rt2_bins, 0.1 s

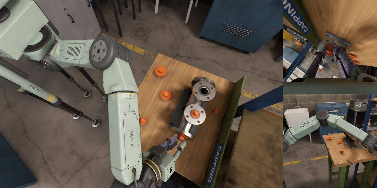R 833 -181 80, 48 66 -58, -85 17 -50, 22. Camera 733 -235 610, -16 35 -92, 95 30 -5

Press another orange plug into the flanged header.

0 128 129 128 128 128 128 232
